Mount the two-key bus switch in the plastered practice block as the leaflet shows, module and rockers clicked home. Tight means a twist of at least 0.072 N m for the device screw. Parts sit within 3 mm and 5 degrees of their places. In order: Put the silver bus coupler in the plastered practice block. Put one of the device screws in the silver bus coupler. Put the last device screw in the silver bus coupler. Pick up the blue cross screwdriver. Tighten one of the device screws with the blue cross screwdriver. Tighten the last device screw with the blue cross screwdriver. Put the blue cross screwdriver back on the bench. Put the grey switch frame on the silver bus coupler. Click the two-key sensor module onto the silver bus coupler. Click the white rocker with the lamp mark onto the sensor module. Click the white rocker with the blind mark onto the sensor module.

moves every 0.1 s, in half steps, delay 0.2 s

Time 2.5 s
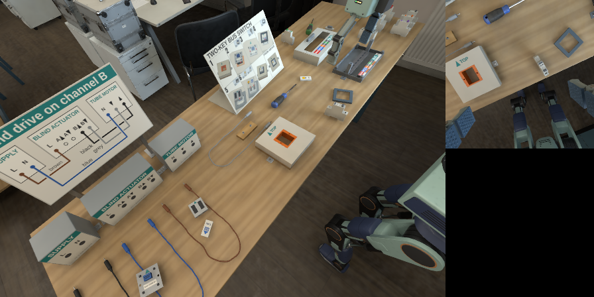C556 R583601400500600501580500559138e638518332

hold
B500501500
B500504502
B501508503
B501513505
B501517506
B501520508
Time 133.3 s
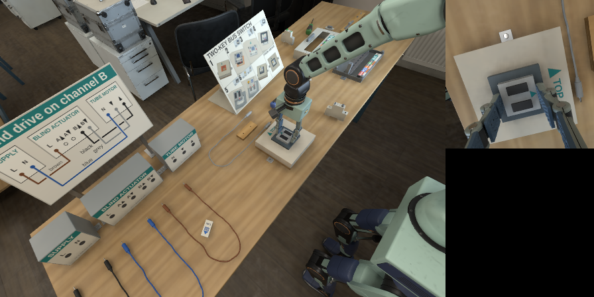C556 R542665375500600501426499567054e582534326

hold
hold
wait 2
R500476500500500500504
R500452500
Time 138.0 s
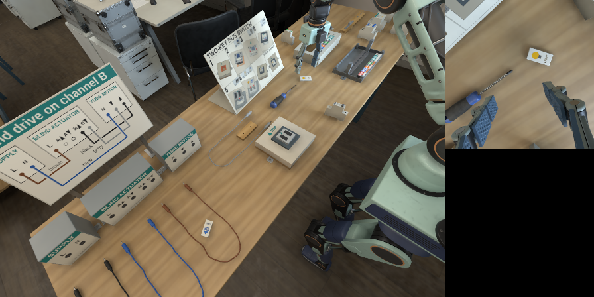C556 R577653463500600499593500536076e587552382

R518578529502534501500
R505570509
R500538500503500500500
R498512499
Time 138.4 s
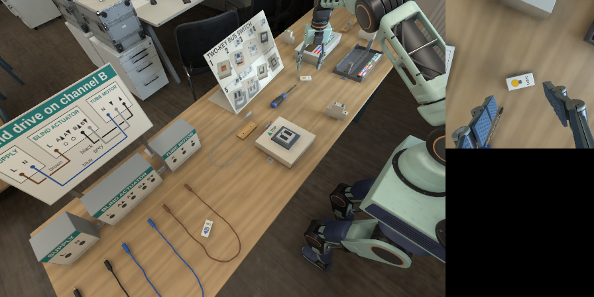C556 R584666474500600499600500491076e588568392

hold
R500500500500500500500
hold
R500504500
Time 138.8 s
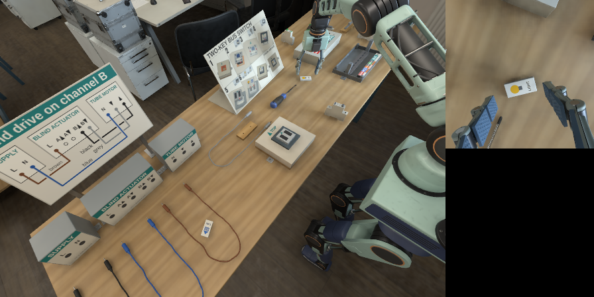C556 R584671474500600500600500491076e588569393

R502524501500502500500
R502542504
R503540505
R502524501
R500510500
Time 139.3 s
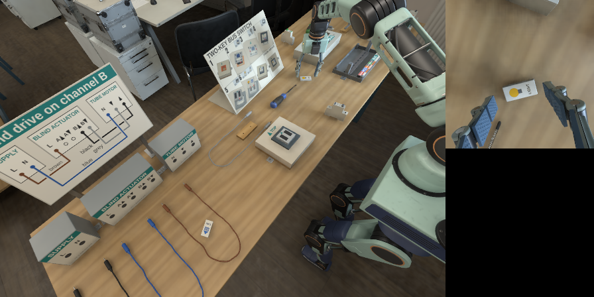C556 R584676475500600499599500490076e588572394

R498504499
hold
R500500500500500500470
hold
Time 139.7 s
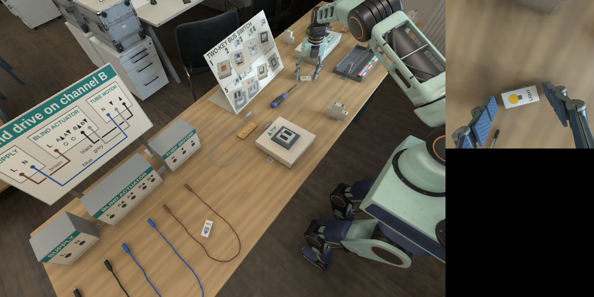C556 R585679475500600500599500490076e588574395

hold
hold
hold
hold
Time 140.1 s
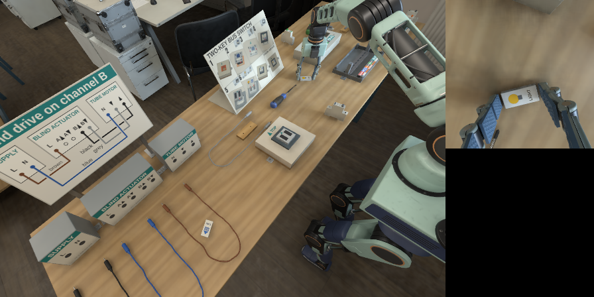C556 R585679475500600500599500490056e588574395

hold
R500500500500500500492
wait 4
R500470500
R498436499
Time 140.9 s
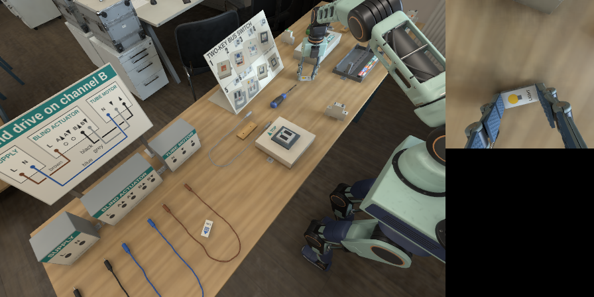C556 R585679475500600500599500490053e588574395

R496406492500502500500
R491396480500504500500
R475414447498510499500
R462448416498514499500
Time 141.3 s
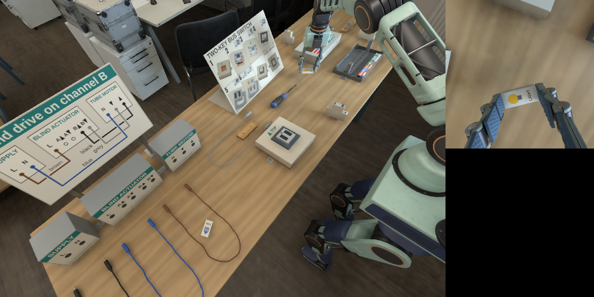C556 R584664474499600500599501488053e588567392

R453478399498518499500
R449494393498520499500e458440421
R449502391498520499500
R449504391498518499500
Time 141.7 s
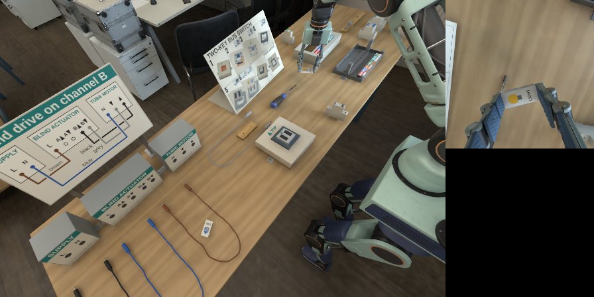C556 R576654455499600500597501477053e583550378

R451502392498518499500
R451502395497520500500
R449502393497520500500
R449502391497520500500
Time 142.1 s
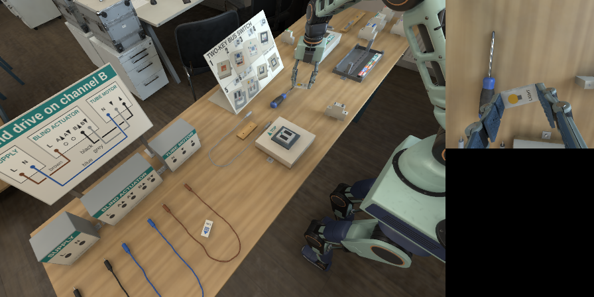C556 R565654431500600501593500463053e577539360

R449502391498518499500
R452502393498518499500
R451504395498520499500
R449502393500520500500e499486430
